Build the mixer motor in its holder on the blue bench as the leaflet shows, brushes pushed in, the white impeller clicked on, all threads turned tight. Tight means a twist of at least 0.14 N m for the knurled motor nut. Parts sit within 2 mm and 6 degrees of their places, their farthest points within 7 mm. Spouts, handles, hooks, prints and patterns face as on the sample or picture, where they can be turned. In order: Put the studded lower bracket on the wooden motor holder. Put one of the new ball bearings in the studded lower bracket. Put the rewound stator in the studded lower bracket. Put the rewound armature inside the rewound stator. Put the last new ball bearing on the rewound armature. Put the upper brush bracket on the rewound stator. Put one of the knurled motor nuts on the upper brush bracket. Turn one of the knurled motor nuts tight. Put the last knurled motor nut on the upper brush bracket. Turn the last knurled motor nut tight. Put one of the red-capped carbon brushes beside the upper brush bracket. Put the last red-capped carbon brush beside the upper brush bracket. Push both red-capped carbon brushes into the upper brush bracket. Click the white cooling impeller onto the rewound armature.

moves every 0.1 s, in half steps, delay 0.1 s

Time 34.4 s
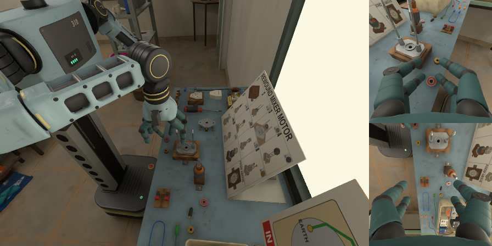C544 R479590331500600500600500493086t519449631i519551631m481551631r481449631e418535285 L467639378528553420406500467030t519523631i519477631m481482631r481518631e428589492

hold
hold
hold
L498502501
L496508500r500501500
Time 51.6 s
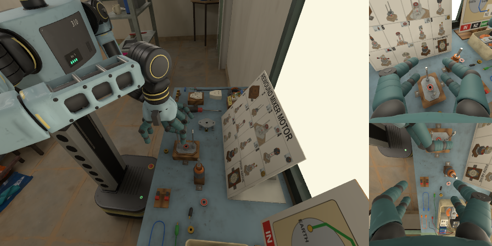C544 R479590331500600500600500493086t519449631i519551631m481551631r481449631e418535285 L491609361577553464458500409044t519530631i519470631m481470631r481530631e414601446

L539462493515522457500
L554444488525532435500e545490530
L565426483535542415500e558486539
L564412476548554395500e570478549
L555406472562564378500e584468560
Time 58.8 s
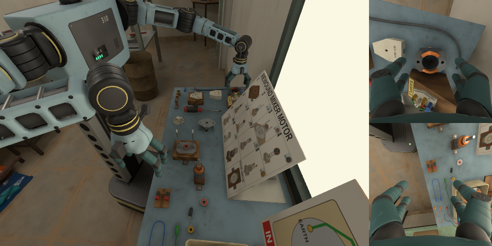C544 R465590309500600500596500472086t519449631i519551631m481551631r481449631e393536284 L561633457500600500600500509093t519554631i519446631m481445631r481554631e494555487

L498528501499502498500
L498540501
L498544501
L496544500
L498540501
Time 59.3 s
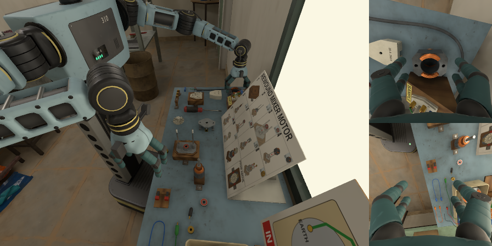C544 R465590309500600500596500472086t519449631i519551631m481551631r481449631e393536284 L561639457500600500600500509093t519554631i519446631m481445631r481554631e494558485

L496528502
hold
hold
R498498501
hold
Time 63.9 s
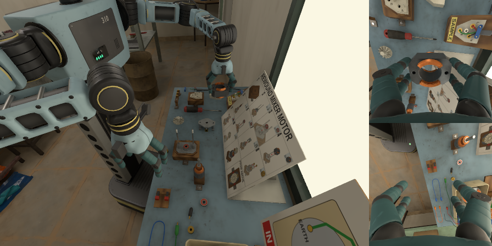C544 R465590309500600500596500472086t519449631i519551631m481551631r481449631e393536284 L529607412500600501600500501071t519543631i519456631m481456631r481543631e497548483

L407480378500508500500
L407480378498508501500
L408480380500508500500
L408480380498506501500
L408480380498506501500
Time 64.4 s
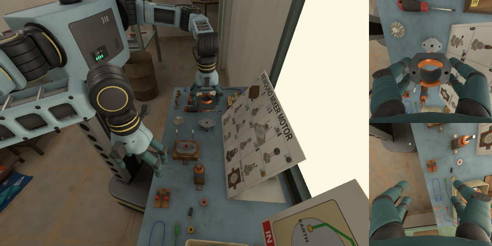C544 R465590309500600500596500472086t519449631i519551631m481551631r481449631e393536284 L511605388500600501600500496071t519543631i519456631m481456631r481543631e500549465

L408480382498506501500
L410484385498506501500
L416488394500506500500
L434500416
L452510441497504499500
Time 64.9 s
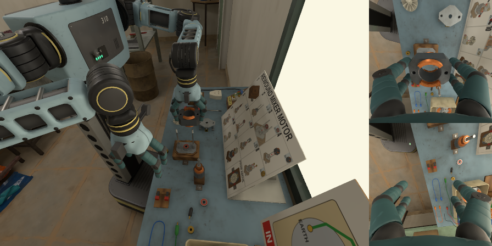C544 R465590309500600500596500472086t519449631i519551631m481551631r481449631e393536284 L494603364500600501600500492071t519543631i519456631m481456631r481543631e497549443

L471512467
hold
hold
hold
hold
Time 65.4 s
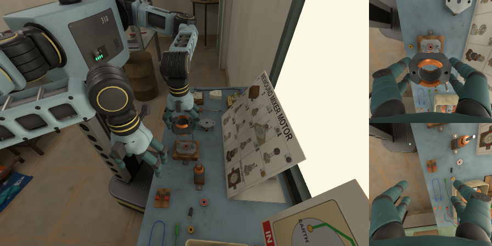C544 R465590309500600500596500472086t519449631i519551631m481551631r481449631e393536284 L489605358500600500600500491071t519543631i519456631m481456631r481543631e494549435

hold
hold
L500494504
L501494506
hold
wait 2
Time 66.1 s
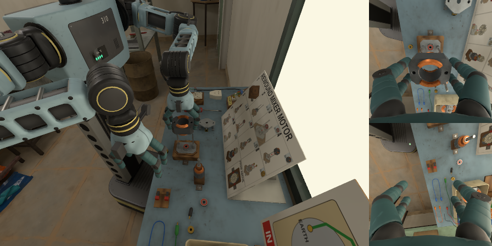C544 R465590309500600500596500472086t519449631i519551631m481551631r481449631e393536284 L490605358500600500600500491071t519543631i519456631m481456631r481543631e494550435

L498506514
L500518522
L500524524
L500522518
L499518512
L498516505
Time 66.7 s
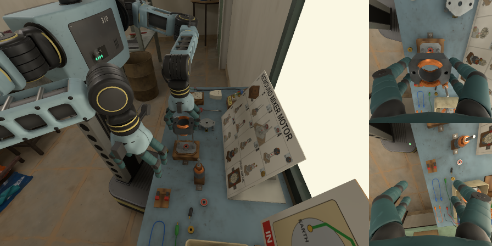C544 R465590309500600500596500472086t519449631i519551631m481551631r481449631e393536284 L490609361500600500600500491071t519543631i519456631m481456631r481543631e495551438

L497510504
hold
hold
hold
hold
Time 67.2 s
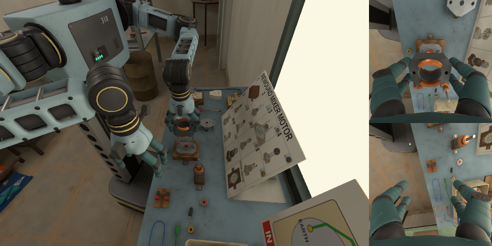C544 R465590309500600500596500472086t519449631i519551631m481551631r481449631e393536284 L490611361500600500600500491071t519543631i519456631m481456631r481543631e494553438

L497516504
L497540504
L499564503
L499574503
L499574503
L499566503498500501500
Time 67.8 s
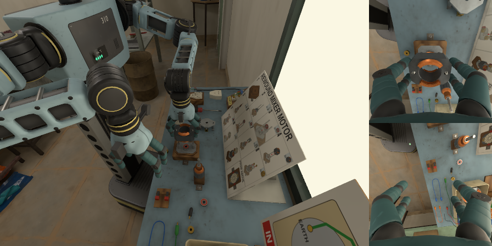C544 R465590309500600500596500472086t519449631i519551631m481551631r481449631e393536284 L490620361500600500600500491071t519543631i519456631m481456631r481543631e493556438

L497554504
L497538504
L497522504i501543489m501545488r501457488
Li501543490m501545489r501457488
Li501543490m501544489r501457488
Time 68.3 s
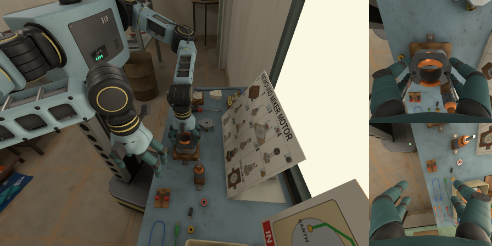C544 R465590309500600500596500472086t519449631i519551631m481551631r481449631e393536284 L490632361499600500600501491071t519543631i519456631m481456631r481543631e491561437

Li501543490m501545489r501457489
Li501543490m501545489r501457489
Li501543490m501545489r501457489
L499500503t499479498i501534495m501535494r501466494
Lt500493500i500512500m500512500r500488500
Lt500501500i500499500m500499500r500501500
Lt500503500i500497500m500497500r500503500
Lt500505500i500495500m500495500r500505500
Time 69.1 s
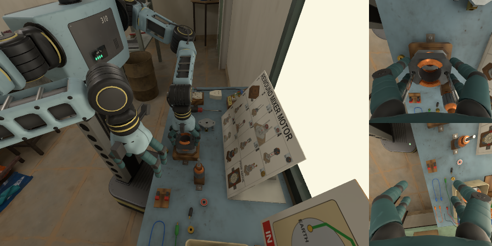C544 R465590309500600500596500472086t519449631i519551631m481551631r481449631e393536284 L490632362500600500600500491075t519544631i519454631m481454631r481545631e491561437

Lt500510500i500491500m500492500r500509500
Lt500508500
Lt500504500i500497500m500497500r500505500
L499494503r500501500
L499476503
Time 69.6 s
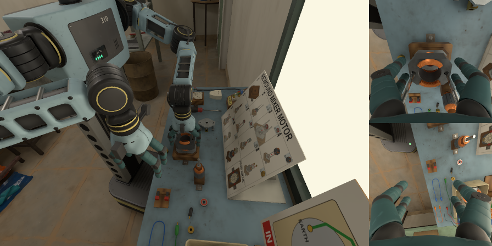C544 R465590309500600500596500472086t519449631i519551631m481551631r481449631e393536284 L490632361500600500600500491091t519553631i519446631m481447631r481553631e491562437

L499450503
L499422503
L499402503
L499402503
L499414503
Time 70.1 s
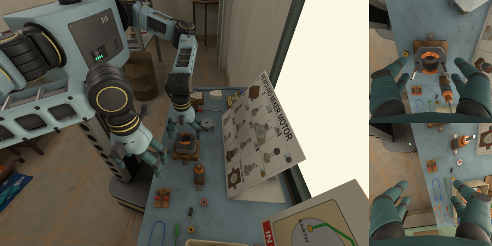C544 R465590309500600500596500472086t519449631i519551631m481551631r481449631e393536284 L490620361500600499600500491090t519553631i519447631m481447631r481553631e493557438

L499442503
hold
hold
hold
hold
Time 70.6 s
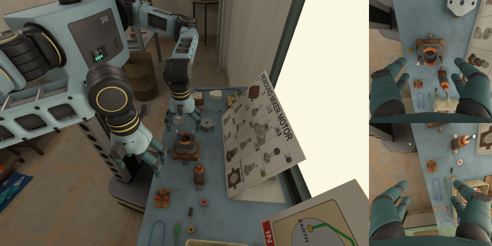C544 R465590309500600500596500472086t519449631i519551631m481551631r481449631e393536284 L490611361500600500600500491090t519553631i519447631m481447631r481553631e494553438

hold
R512506512500504500500t500512500i500487500m500489499r500511499 L503492521
R529516519500510500500 L510486544
R555528536500518500500t500512500i500487500m500489500r500511500 L520478575
R578538547500524500500t500512500i500488500m500488500r500512500 L528472602
R591546556499528498500t500512500i500488500m500488500r500512500 L533466621
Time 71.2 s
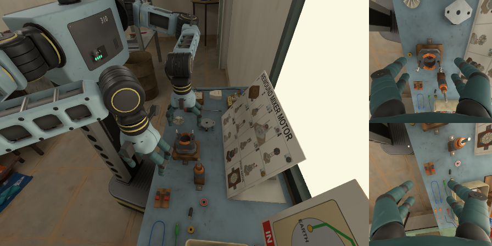C544 R471593312500600500594501466061t519461631i519539631m481541631r481459631e398537284 L492609368500600499600500491090t519553631i519447631m481447631r481553631e497552444

R600552561499530498500t500505500i500495500m500489500r500511500 L536462631
R602554565499532498500t500505500i500495500m500495500r500505500e616518538 L536460636
R603556564499532498500t500501500i500499500m500499500r500501500e615516547 L534460637
R601554563499532498500t500508498i500489498m500491498r500509498e613520557 L534460637
R596552558499532498500t500501500i500497500m500498500r500502500 L535460638
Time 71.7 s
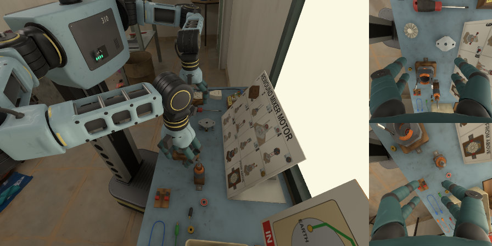C544 R491604324499600500585501448043t519471631i519530631m481530631r481470631e420540289 L499602393500600499600500491090t519553631i519447631m481447631r481553631e500549468

R579542551499526498500t500507498i500490498m500489498r500511498 L537460638
R561534540498520496500t500497501i500502501m500502501r500498501 L537460638
R538520524498512496500i500503501 L535460634504500498500
Rt500496501 L531460627
L526466607
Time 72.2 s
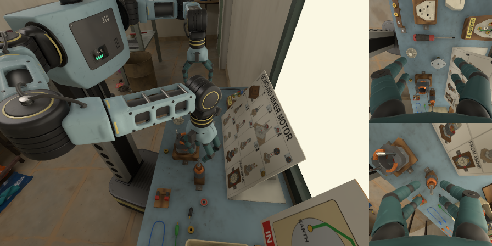C544 R504611332499600500576500435037t519473631i519526631m481526631r481474631e436544299 L507594420500600499600500491090t519553631i519447631m481447631r481553631e494544494

L520474584503500501500
L511484552
L506492526
hold
hold
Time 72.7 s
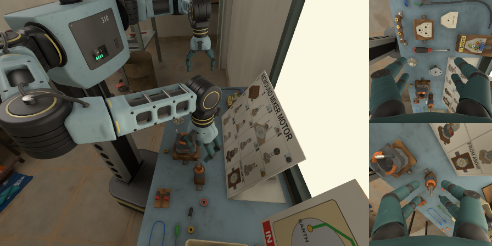C544 R505611332500600500576500435040t519472631i519528631m481528631r481472631e436544300 L510590433500600500600500491090t519553631i519447631m481447631r481553631e486541506

hold
hold
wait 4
R497514499 L497500499
R497530499
R497546499502500499500
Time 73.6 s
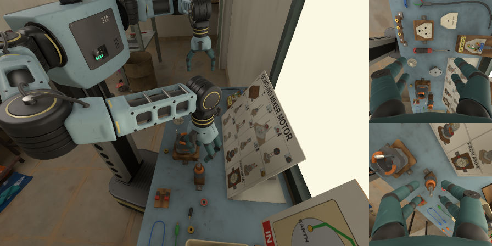C544 R505612332500600500576500435040t519472631i519528631m481528631r481472631e436544300 L510590434500600500600500491090t519553631i519447631m481447631r481553631e486541506

R496552497 L497498499
R497554499
R497552499
R497550499
R496544500
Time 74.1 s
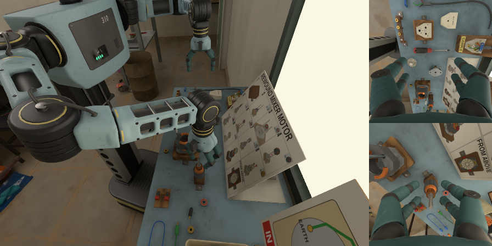C544 R505622332500600500576500435040t519472631i519528631m481528631r481472631e437549301 L510590433500600500600500491090t519553631i519447631m481447631r481553631e486541506

R496530500
hold
R498506501
hold
hold
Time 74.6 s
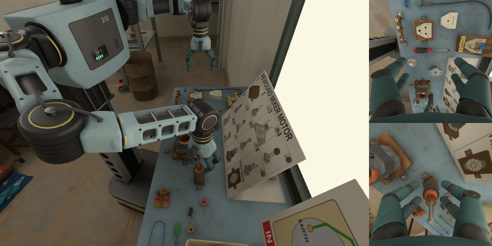C544 R505628332500600500576500435040t519472631i519528631m481528631r481472631e437551302 L510590433500600500600500491090t519553631i519447631m481447631r481553631e486541506

hold
Rm500492500r500508500
Rm500486500r500514500
R497498499
Rm500488500r500512500
Rm500489499r500509499
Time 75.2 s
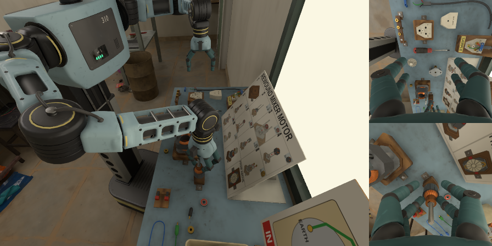C544 R505628332500600500576500435040t519472631i519528631m481518632r481482632e437551302 L510590433500600500600500491090t519553631i519447631m481447631r481553631e486541506

Rm500485498r500514498
Rm500483496r500517496
hold
hold
R497488499
R497474499
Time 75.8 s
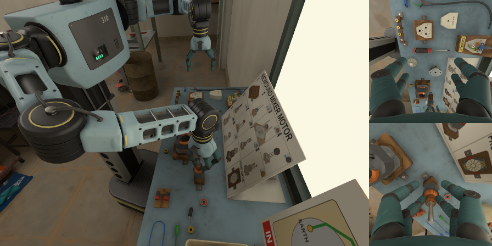C544 R505627332500600500576500435040t519472631i519528631m481517634r481484634e437551302 L510590434500600500600500491090t519553631i519447631m481447631r481553631e486541506

R497458499
R498446501
R496440502
R496446502
R497460499
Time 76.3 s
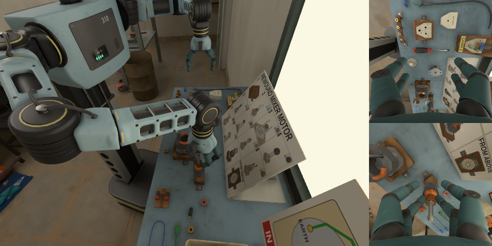C544 R505620332500600501576500435040t519472631i519528631m481517634r481483634e436547300 L510590433500600500600500491090t519553631i519447631m481447631r481553631e486541506

hold
hold
hold
hold
R496474502500502500500
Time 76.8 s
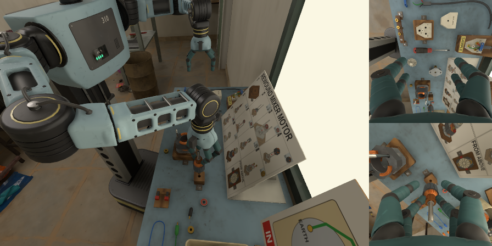C544 R505616332500600501576500435040t519472631i519528631m481517634r481483634e436546300 L510590433500600500600500491090t519553631i519447631m481447631r481553631e486541506

R496452506498504501500
R491420522498514501500
R484402541498528501500
R474400570500550500500
R465412594500568500500
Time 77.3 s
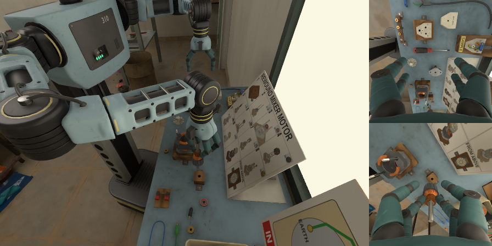C544 R504607334500600500572500430040t519472631i519528631m481517634r481483634e436543299 L510590433500600500600500491090t519553631i519447631m481447631r481553631e486541506

R458430613499582503500
R455452621499588503500
R458490608499580503500e536496534
R466528587501564502500e528508527 Le500498500
R476560556500542500500
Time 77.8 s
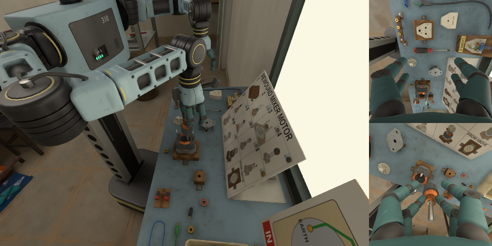C544 R497595355500600500528500404040t519472631i519528631m481517634r481483634e440539303 L510590433500600500600500491090t519553631i519447631m481447631r481553631e486541506

R486580531500524500500
R491582513500512500500
R494572505
R495546503
R496522500
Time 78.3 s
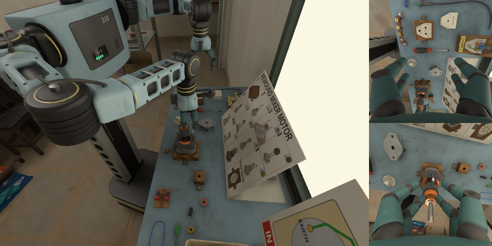C544 R495609362500600499509499400040t519472631i519528631m481517634r481483634e443544306 L510590433500600500600500491090t519553631i519447631m481447631r481553631e487541506

hold
hold
hold
hold
R499504498
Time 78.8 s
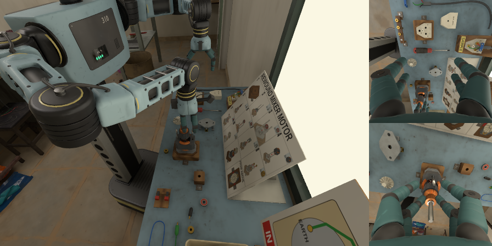C544 R494612362500600500509500400040t519472631i519528631m481517634r481483634e443546307 L510590433500600500600500491090t519553631i519447631m481447631r481553631e486541506

R498512496
R498518496503500501500
R498520496
R499520498
R497518499500500500500
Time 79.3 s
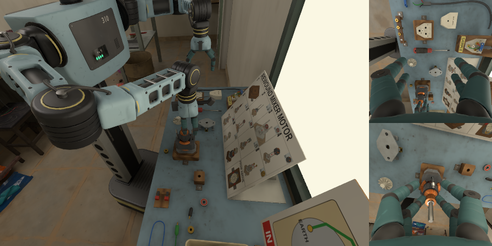C544 R495615362499600500509500400040t519472631i519528631m481517634r481483634e443547307 L510590433500600500600500491090t519553631i519447631m481447631r481553631e486541506

R497512499
hold
hold
hold
hold
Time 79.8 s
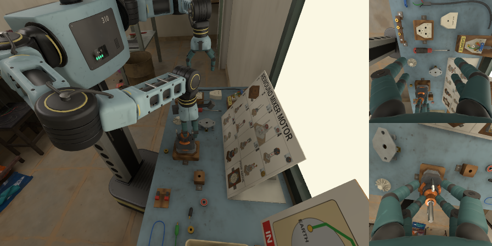C544 R495618362500600500509500400040t519472631i519528631m481517634r481483634e443548307 L510590433500600500600500491090t519553631i519447631m481447631r481553631e486541506

R498500501
R498504501
R496510500
R496514500
R496516500
R497518499
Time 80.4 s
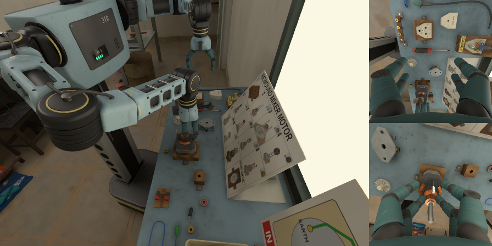C544 R495619362500600500508500400040t519472631i519528631m481517634r481484634e443549307 L510590434500600500600500491090t519553631i519447631m481447631r481553631e486541506

R497518499 L499500498
R497518499
R497518499
R496520497
R496518497
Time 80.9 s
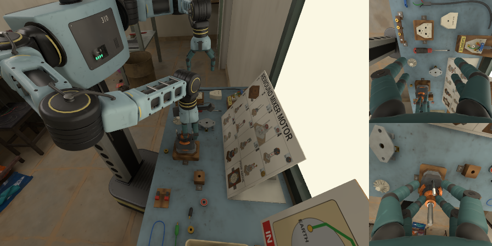C544 R495621362499600500509500400040t519472631i519528631m481517634r481484634e443550308 L510590434500600500600500491090t519553631i519447631m481447631r481553631e487541506

R496518497
R497518499
R497518499
R497518499
R495518498
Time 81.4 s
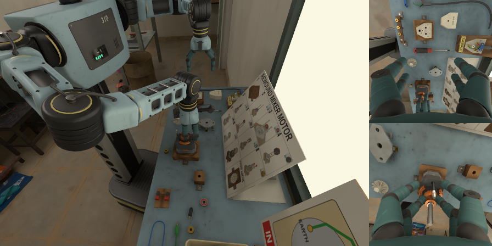C544 R495623362499600500509500400040t519472631i519528631m481517634r481484634e443550308 L510590434500600500600500491090t519553631i519447631m481447631r481553631e487541506

R495518498
R495520498
hold
hold
R497512499
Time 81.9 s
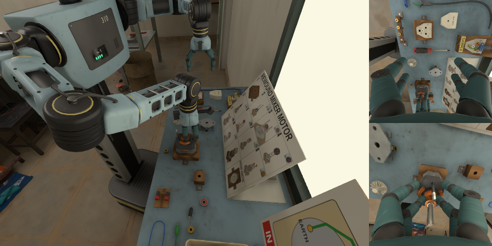C544 R495624362499600500509500400040t519472631i519528631m481517634r481484634e443551308 L510590434500600500600500491090t519553631i519447631m481447631r481553631e487541506

hold
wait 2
R497514499
R497518499
R496520500
R495520498
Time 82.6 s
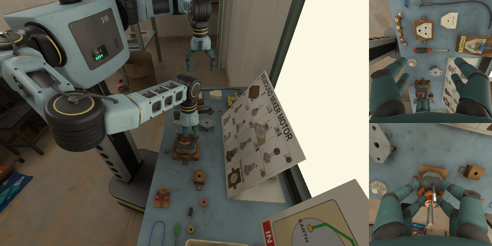C544 R495625362499600500509500400040t519472631i519528631m481517634r481484634e443552309 L510590434500600500600500491090t519553631i519447631m481447631r481553631e487541506

R495520498
R496520497
Rm500487496
Rr500512496
Rm500486496
hold
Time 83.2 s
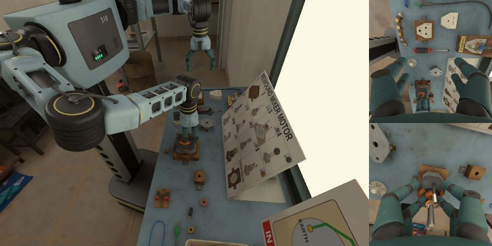C544 R495626362499600500509500400040t519472631i519528631m481517634r481485633e443552309 L510590434500600500600500491090t519553631i519447631m481447631r481553631e487541506

hold
R497520499
R497522499
hold
hold
R497524499
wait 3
R496526497m500493499r500506499
R496522497m500499500r500499500
R496504497t500498500i500502500m500502500r500498500
R496482497t500495500i500505500m500505500r500495500
R497448499t500496500i500504500m500511499r500489499
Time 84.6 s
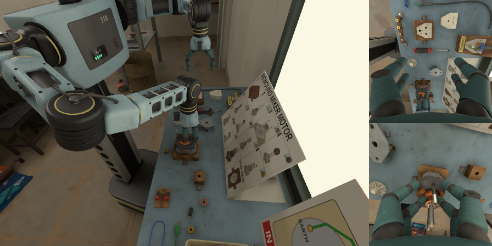C544 R495626362499600500509500400040t519472631i519528631m481517633r481485632e443552309 L510590434500600500600500491090t519553631i519447631m481447631r481553631e487541505

R497416499t500501500i500500499m500516498r500483498
R496408500t500504500i500497500m500511498r500488498
R496418500m500504499r500495499
R496446500t500502500m500499499
Rm500497500r500502500
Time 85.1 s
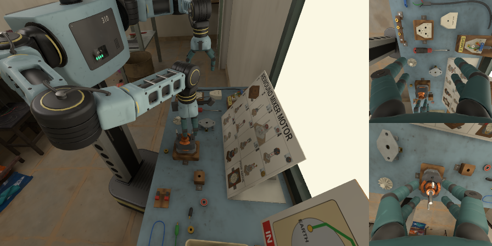C544 R495613362500600500509500400041t519471631i519529631m481531631r481470631e443546306 L510590433500600500600500491090t519553631i519447631m481447631r481553631e487541506

hold
hold
hold
hold
Rt500494501i500506501m500505501r500495501
Rt500482503i500518503m500518503r500483503
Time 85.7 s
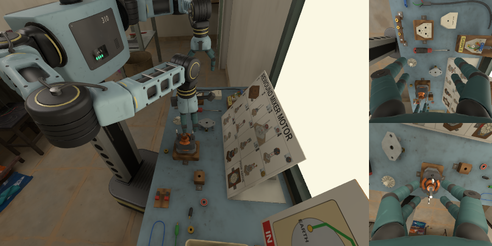C544 R494609362499600500509500400040t519472631i519528631m481528631r481471631e443545306 L510590433500600500600500491090t519553631i519447631m481447631r481553631e487541506

Rt500471502i500530502m500530502r500470502
Rt500469499i500532499m500533499r500467499
Rt500478497i500524497m500524497
hold
hold
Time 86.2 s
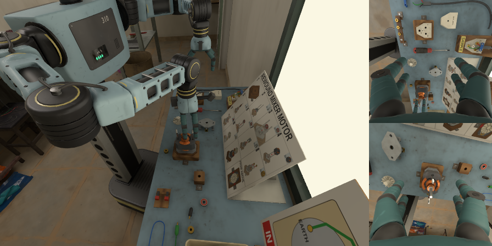C544 R494609362499600500509500400106t519438632i519560633m481560633r481439633e443545306 L510590433500600500600500491090t519553631i519447631m481447631r481553631e487541506

hold
R499480498t500505500i500495500m500495500r500505500
R498460492t500512500i500489500m500489500r500511500
R502450468500496500500i500489500m500489500r500511500
R504456438500492500500t500511499i500490499m500490499r500510499
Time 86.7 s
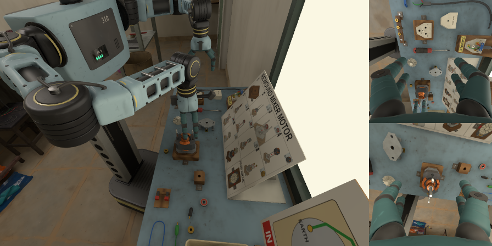C544 R495607361499600500509500400105t519439632i519561632m481561632r481439632e443544306 L510590433500600500600500491090t519553631i519447631m481447631r481553631e487541506

R507490412499488498500t500511499i500490499m500490499r500510499
R508530395500486500500t500511496i500489499m500490499r500511499
R509562387500486500500t500513488i500488492m500489492r500512492
R508578386500486500500t500517483i500487487m500487487r500513487
R508582386499486498500t500515485i500484483m500483483r500516483
